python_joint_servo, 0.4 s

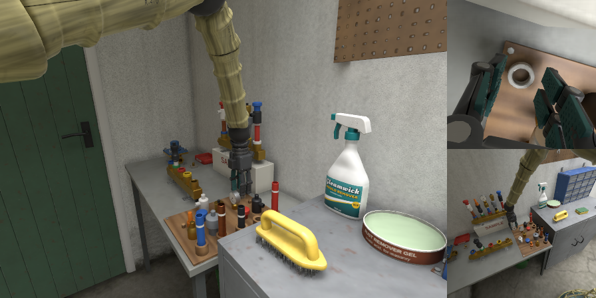R joints 116 15 2 82 -15 -34 43, 838 -369 41, 0 0 -100, -68 -73 0, 46. Torso joints 727. Camera 15 -543 449, 92 27 -28, 27 -96 -4
arm.servo_j([2.016, 0.261, 0.032, 1.424, -0.261, -0.596, 0.744])
arm.gripper.move(0.046)
torso.move(0.727)

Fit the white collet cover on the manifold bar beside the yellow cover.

arm.servo_j([2.009, 0.256, 0.031, 1.422, -0.260, -0.589, 0.748])
